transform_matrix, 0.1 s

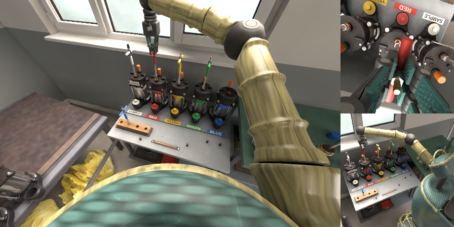R 898 127 495, 0 0 -100, 26 97 0, 12. Base. Camera 128 2 822, 64 2 -77, 3 -100 0
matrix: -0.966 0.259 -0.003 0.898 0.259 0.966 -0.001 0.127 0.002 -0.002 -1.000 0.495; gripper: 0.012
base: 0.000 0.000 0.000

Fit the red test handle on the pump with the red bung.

matrix: -0.966 0.259 -0.003 0.898 0.260 0.966 -0.001 0.127 0.002 -0.002 -1.000 0.489; gripper: 0.007
